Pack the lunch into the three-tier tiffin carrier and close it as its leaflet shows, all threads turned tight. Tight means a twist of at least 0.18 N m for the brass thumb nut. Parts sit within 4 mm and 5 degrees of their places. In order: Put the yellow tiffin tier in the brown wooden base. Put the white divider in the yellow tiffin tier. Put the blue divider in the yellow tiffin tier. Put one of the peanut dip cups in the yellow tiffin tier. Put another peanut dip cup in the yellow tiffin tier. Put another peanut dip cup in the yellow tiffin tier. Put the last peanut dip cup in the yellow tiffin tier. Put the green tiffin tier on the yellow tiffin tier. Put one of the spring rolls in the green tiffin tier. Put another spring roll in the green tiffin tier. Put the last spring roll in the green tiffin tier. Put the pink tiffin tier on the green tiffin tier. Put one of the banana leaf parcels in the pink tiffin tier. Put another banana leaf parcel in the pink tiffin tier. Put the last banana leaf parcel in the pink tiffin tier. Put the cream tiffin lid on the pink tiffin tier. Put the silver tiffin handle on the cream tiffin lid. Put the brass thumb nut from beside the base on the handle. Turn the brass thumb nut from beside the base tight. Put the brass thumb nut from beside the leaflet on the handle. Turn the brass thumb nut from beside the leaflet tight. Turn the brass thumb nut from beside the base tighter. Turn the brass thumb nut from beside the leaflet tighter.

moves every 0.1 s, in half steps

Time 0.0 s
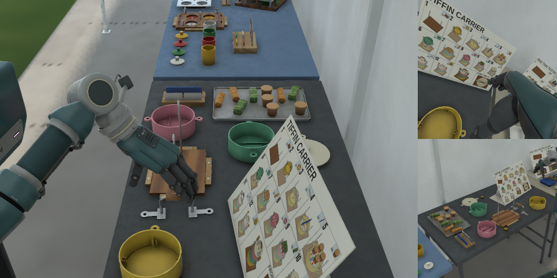C535 R475644423500600500598500479096t515488623i521606624m504606625r487607622l472604602e406626366

R497498503
R498494504
R500484503e499488498
R500470503e499472498
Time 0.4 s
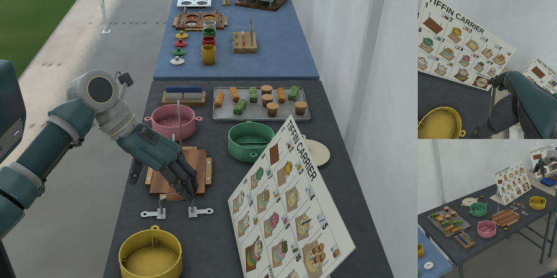C535 R476642423499600500598501479096t515488623i521606624m504606625r487607622l472604602e406625366

R497458503e497458497
R497450503e499454498
R498440501e500450500
R500442503e500450500
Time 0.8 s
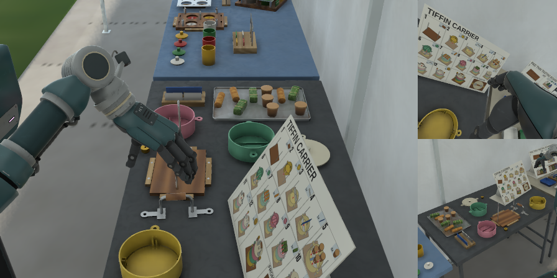C535 R475630423500600500598500479096t515488623i521606624m504606625r487607622l472604602e406615366

R498452504e499454498
R497458503e499458498
R497456503e497458497
R497452503e499456498
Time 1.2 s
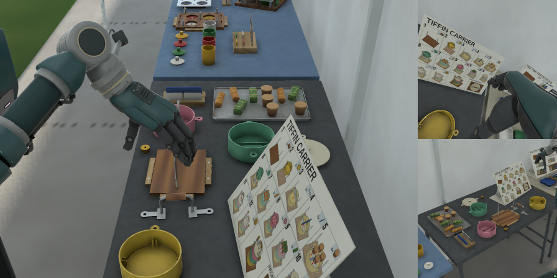C535 R475620423500600500598501479096t515488623i521606624m504606625r487607622l472604602e406605366

R498452504e499454498
R500454503e499456498
R500462503e497460497
R497474503e496470495
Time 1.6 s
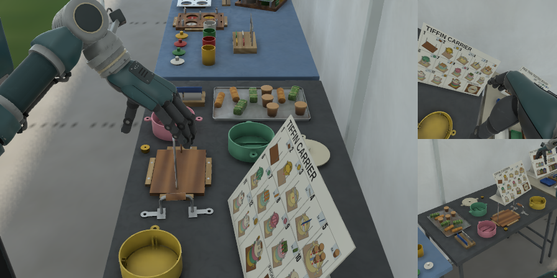C535 R475612423500600500598501479096t515488623i521606624m504606625r487607622l472604602e406595366

Re495486497
hold
hold
hold
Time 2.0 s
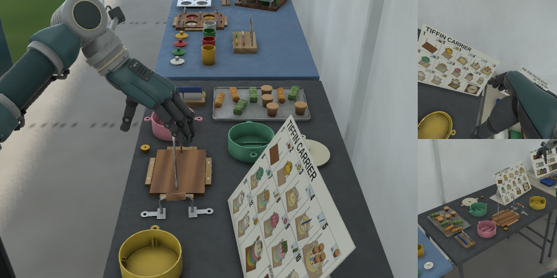C535 R475611423500600500598501479096t515488623i521606624m504606625r487607622l472604602e406593366

hold
R498498504
R500498506
R498500510506500500500
R499504517513502500500
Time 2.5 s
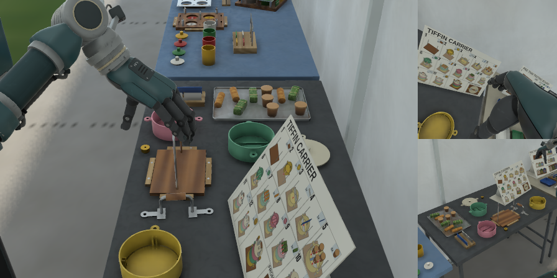C535 R475611424499600503598501478096t515488623i521606624m504606625r487607622l472604602e406593366

R497506524518502500500e492504494
R496504532525504502500e492502494
R495504541533506501500e492506494
R493504548539506503500e488506492
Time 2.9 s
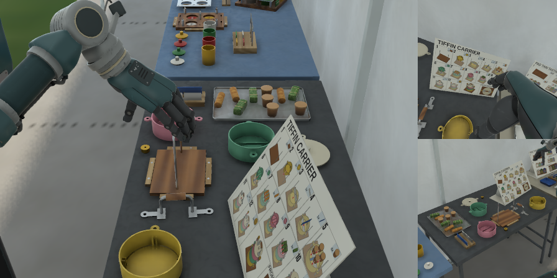C535 R475612432499597524597507476096t515488623i521606624m504606625r487607622l472604602e405594365

R491500555548508507500e488508492
R490494559553512510500e487510490
R489488562559514513500e482506489
R486480564567518517500e482512489
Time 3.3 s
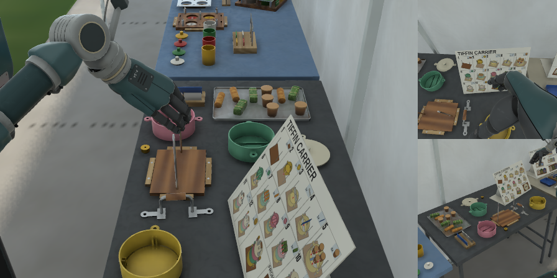C535 R473611446495579561593526474096t515488623i521606624m504606625r487607622l472604602e402595364

R485468563573522522500e482514489
R487458559580524529500
R492448552585526535500
R497438542589528540500
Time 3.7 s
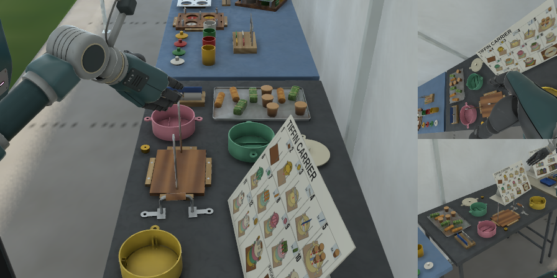C535 R471599459497530595578560484096t515488623i521606624m504606625r487607622l472604602e399600362

R503428529593532547500
R511422509598532556500e463480479
R521420490601532561500e459470477
R531422466605536565500e466494482
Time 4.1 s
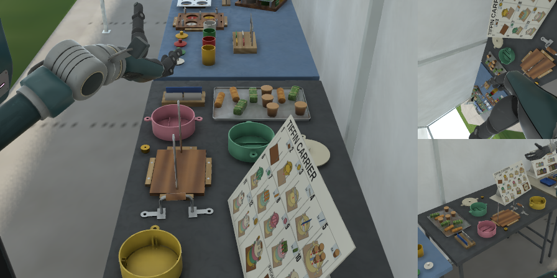C535 R475579459524462590546586524096t515488623i521606624m504606625r487607622l472604602e394599359

R540434448609534570500e473510486
R548448430612532573500e477510491
R551470436611526571500
R548500464602520568500
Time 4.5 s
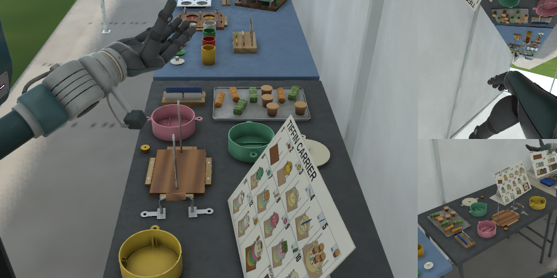C535 R488569444569436534515558580096t515488623i521606624m504606625r487607622l472604602e389601357

R545530501594514564500
R544554523588512564500
R537576529583514566500
R529592525577518569500e545508525
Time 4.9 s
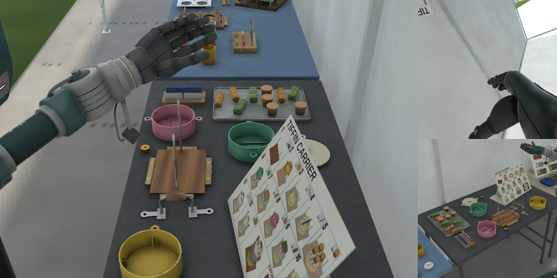C535 R498584446595471492509503600096t515488623i521606624m504606625r487607622l472604602e398603361

R518610524571522568500e545504528
R505624525567528569500e543502526
R492638525562528576500e542504530
R481634527555524577500e532500522
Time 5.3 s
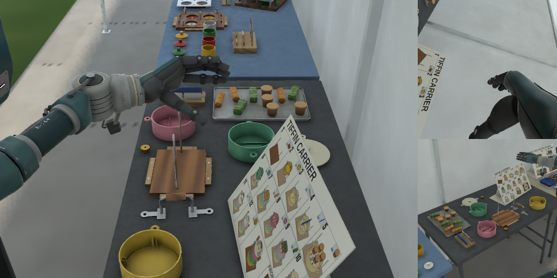C535 R499614450591533475536468588096t515488623i521606624m504606625r487607622l472604602e408604367

R476614515551522572500e520494514
R476584487547530565500e505490503
R475558455546544558500e495486497
R471542438543554553500e487482488
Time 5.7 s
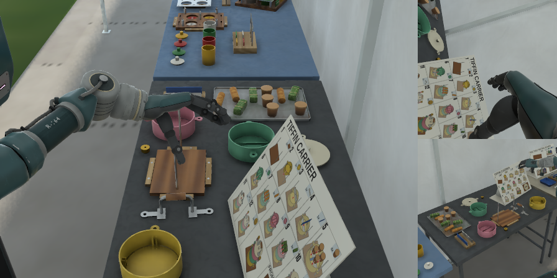C535 R493633444557579476572466560096t515488623i521606624m504606625r487607622l472604602e409603369

R464534436540554550500e481484484
R456528443535554547500e483486486
R453522451531552542500e484486487
R451520461527548540500
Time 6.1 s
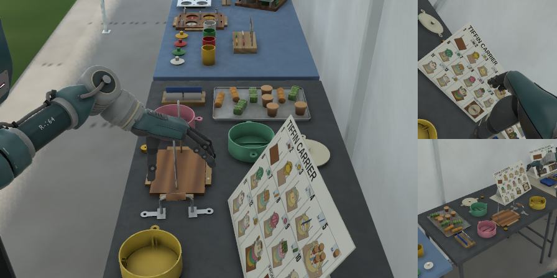C535 R483640432518597484597485520096t515488623i521606624m504606625r487607622l472604602e405600366

R450516466524544537500
R451510473520540533500
R453506479516536531500
R456502485513530528500
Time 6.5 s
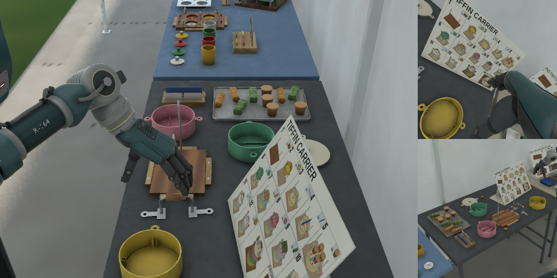C535 R471642427491600497599509491096t515488623i521606624m504606625r487607622l472604602e403599364

R460500487512526524500
R465498490508524519500
R471496493506520516500
R477496498504514515500
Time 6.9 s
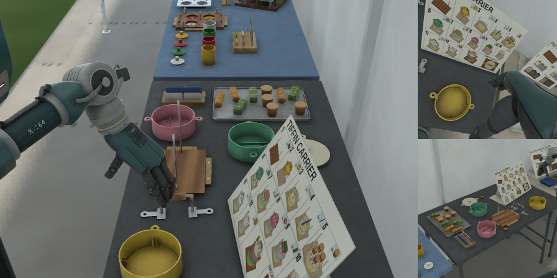C535 R464642425477597507594524476096t515488623i521606624m504606625r487607622l472604602e401599363

R483498499503510510500e492476496
R489498499
R493498501500502503500
R497498503
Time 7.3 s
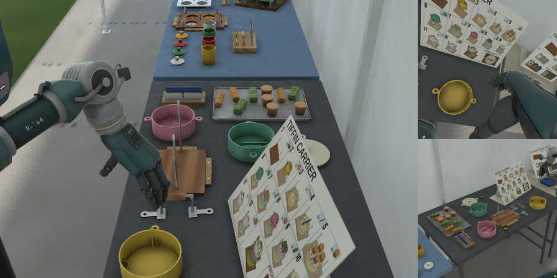C535 R462642424473596509592528473096t515488623i521606624m504606625r487607622l472604602e400595362

R500500503500500500500
hold
Rt500501501i500499501m500498500r500498500l500499501
R504512505t500507501i500493501m500493500r500493500l500495503
R512530505t500511501i500488501m500488500r500488500l500492504
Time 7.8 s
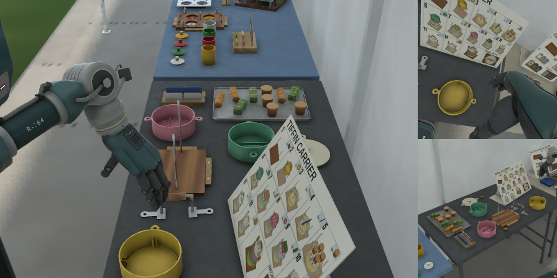C535 R463643424474596509592528473096t515490623i521603625m504604625r488604622l472603603e400596362

R521554506t500515501i500486501m500488500r500488500l500492504
R529576507t500513500i500488500m500488500r500488500l501492504
R535590510499502498500t500512500i500489500m500488500r500488500l501493503
R537594510t500513500i500489500m500488500r500488500l501491502
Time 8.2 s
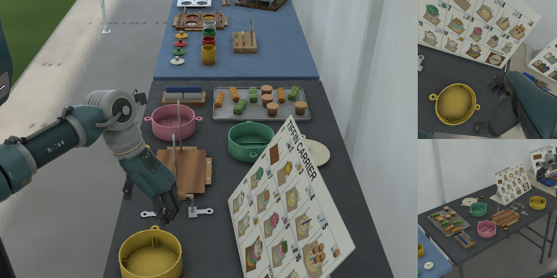C535 R469658425473596509592528472066t515506624i521587626m504589625r488589622l473592608e404603365

R537596510t500514500i500488500m500488500r500488500l500488501e527540522
R536596509499500498500t500512500i500488500m500488500r500488500l500488500e525540523
R535592510t500510500i500489500m500488500r500488500l499489500e524542525
R533586508499502498500t500507500i500494500m500495500r500495500l500490500e526538528
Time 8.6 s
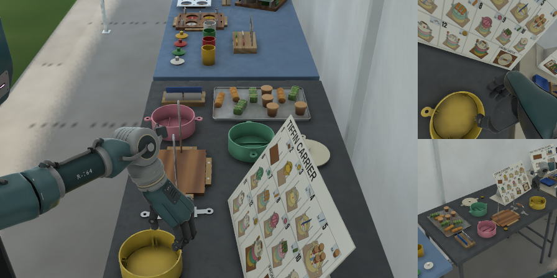C535 R477678427473596509592528472037t515521624i521572626m504574625r488574622l473578609e410612370

R526568506t500502500i500496500m500495500r500495500l500495500
R518546506t500499500m500499500l500496500
R508524504t500503499i500496499m500497499
Rt499500500i500499500m500499500l500499500
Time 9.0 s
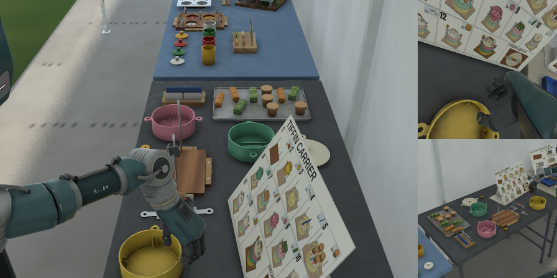C535 R482690428473596509592528471030t515523624i521568625m504570625r488569622l472571609e414617374

Rt500503500i500498500m500499500
Rt501508499i500496500m500498500
Rt500501500i500501500m500499500
hold
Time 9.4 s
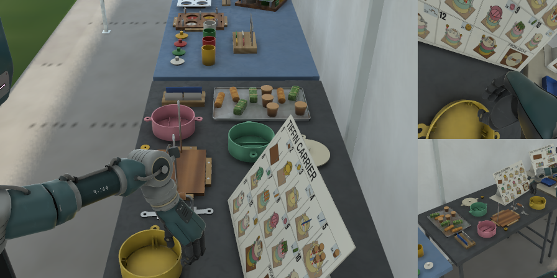C535 R482690428474596509592528471022t516529624i521565625m504568625r488569622l472571609e414617374

hold
hold
R497498503
R497498505
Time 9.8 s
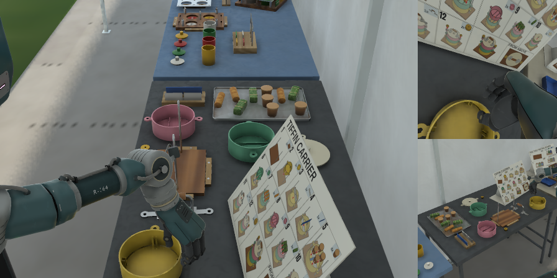C535 R482690428474596509592527471027t515526624i521568625m504568625r488569622l472571609e413617374

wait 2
R498498501
hold
R498502501
R499514498
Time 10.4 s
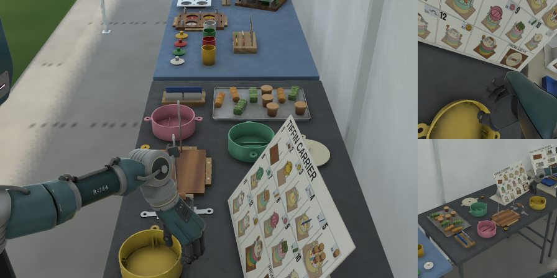C535 R482690428474596509592527471027t515526624i521568625m504568625r488569622l472571609e413617374

R497528497
R497536497
R497540500
R498538501
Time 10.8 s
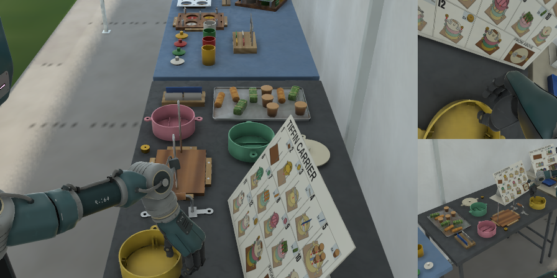C535 R482698427474596509592528471027t515526624i521568625m504568625r488569622l472571609e413621375

R497536503
R498532501
R497524500
R498510501
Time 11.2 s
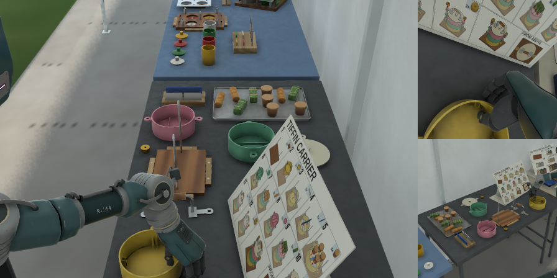C535 R482704427474596509592528471027t515526624i521568625m504568625r488569622l472571609e413624376

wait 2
Rt500501500i500498500m500499500r500498500l500498500
Rt500504500i500495500m500495500r500495500l500495500
Ri500495500r500495500
Rt500504500i500495500m500495500r500495500l500495500
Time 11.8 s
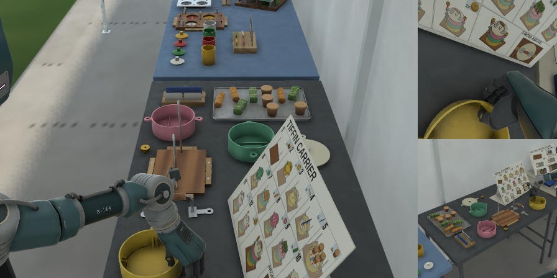C535 R482704427474596509592527471021t515529624i521564626m504564625r488565622l472567609e413624376

Rt500504500i500495500m500495500r500495500l500495500
Ri500495500m500495500r500495500l500495500
Rt500503500i500494500m500495500r500495500l500495500
Rt500504500i500494500m500495500r500495500l500495500
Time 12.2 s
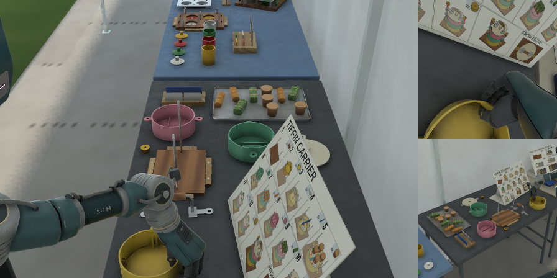C535 R482704427474596509592527471011t515532624i521559626m504558625r488559622l472562609e413624376

Rt500504500i500494500m500495500r500495500l500495500
Rt500504500i500494500m500495500r500494500l500494500
Rt500504500i500496500m500495500r500495500l500494500
R497500503t500504500i500500499
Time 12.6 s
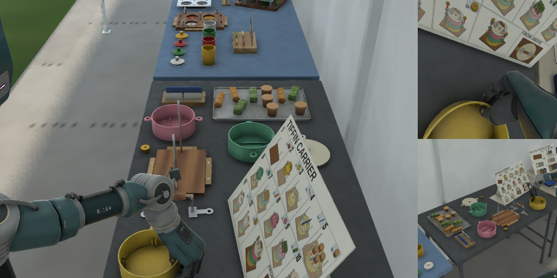C535 R482704427474596509592527471001t515537624i521553626m504553626r488552622l472555609e413624376

Rt500501500i500499499m500499500r500498500
Rt500505498i500495498m500499499r500495500l501496500
Rt501510496i499492498m500497498
Rt501509497
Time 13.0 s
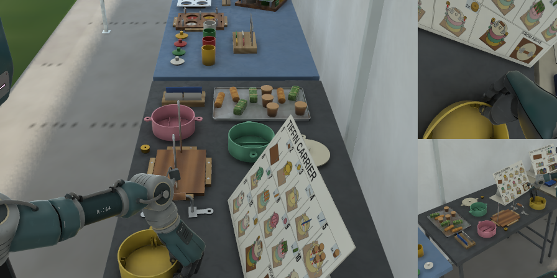C535 R482704427474596509592527471000t515538624i521551625m504552625r487548622l472550610e413624376

R498498501r500498499
R498488501i500494498
R498472501t501509497e500484494
R495458497t501510497e498474488
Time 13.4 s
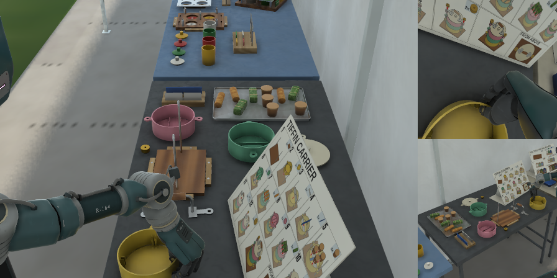C535 R482702427474596509592527471000t515537624i521551626m504552625r487547622l473549609e413623376

R490448488500504500500t501511497i499493498
R481434474498508501500t501511496i499492497
R473418462501510502500t501513496i499491497r501499499
R469410458501512502500t501513495m500497499
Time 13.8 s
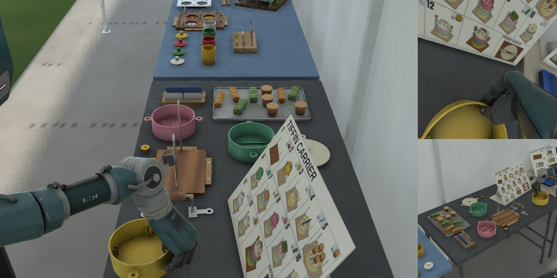C535 R478688421475596510590527466000t515537624i521550625m504551625r487547621l473549609e408616369

R468408456501514502500i499493497e458456463
R468406456501514504500e457452465
R468406456501512504500e460454471
R468406456501512504500
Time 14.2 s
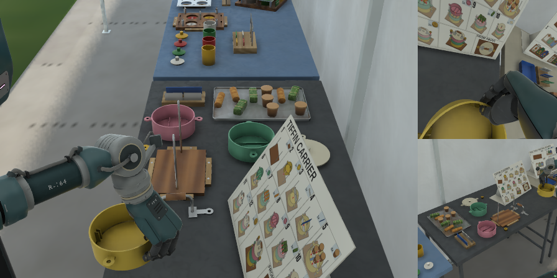C535 R471669411475596513586528458000t515538624i521551626m504551625r488546621l473549609e398606362

R468408456501512502500
R469412458501512502500
R471416459501512504500
R477432470501510504500
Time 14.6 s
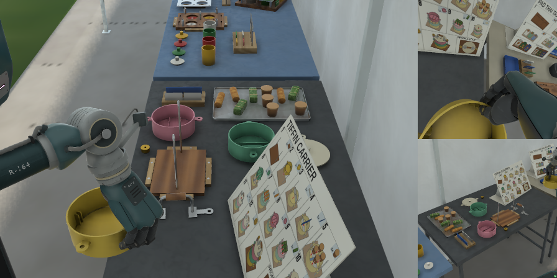C535 R465650401476596516582529450000t515538624i521551626m504551625r488546621l473549609e389600357

R484454482
R492476491500502503500
R496490498
hold
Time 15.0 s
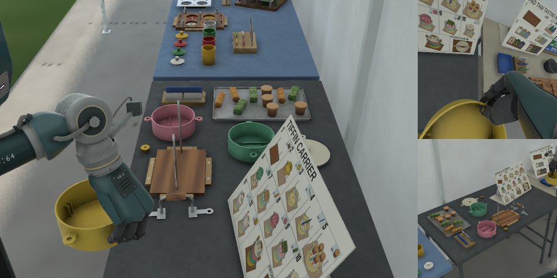C535 R463644398475595517580530448000t515538624i521551626m504551625r488546621l473549609e387598356

hold
hold
hold
B501505504
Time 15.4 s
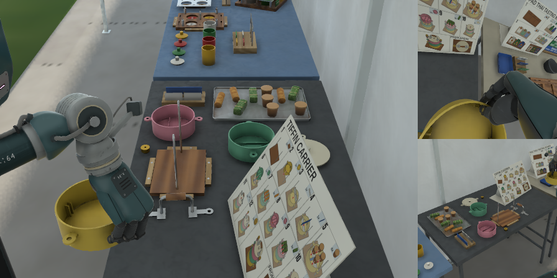C535 R463644398475595516580530448000t515538624i521551626m504551625r488546621l473549609e387598356

B502515514
B502527526
B503539537
B504549545
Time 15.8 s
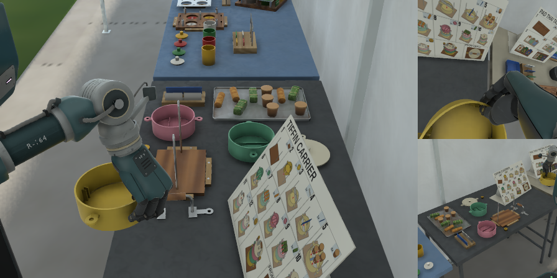C535 R471644416474595515583530454000t515538624i521551626m504551625r488546621l473549609e399598369

Ri499490496m501498499 B504557552
B503562558
B503564561
B504564560
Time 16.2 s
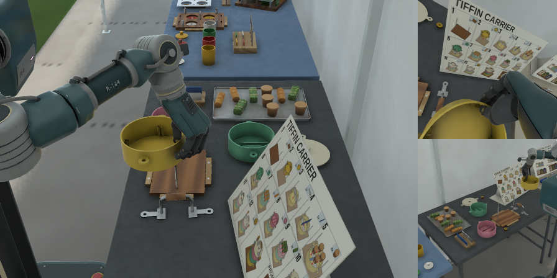C535 R486644462472595510590530469000t515538624i521551626m504551625r488546621l473549609e422598403

B504562558
B503558554
B503551548
B503542540
